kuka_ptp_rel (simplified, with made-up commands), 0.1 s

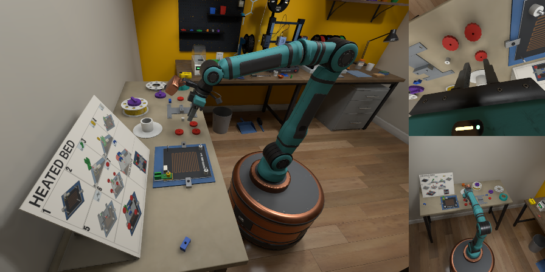R joints -18 -13 116 -2 56 8, 572 160 92, 36 8 -93, -20 98 1, 30. Camera 424 906 563, 8 -79 -61, -99 -14 6

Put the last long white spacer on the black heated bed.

PTP_REL {A1 1.73, A2 1.00, A3 -0.72, A4 -1.96, A5 0.25, A6 4.33}
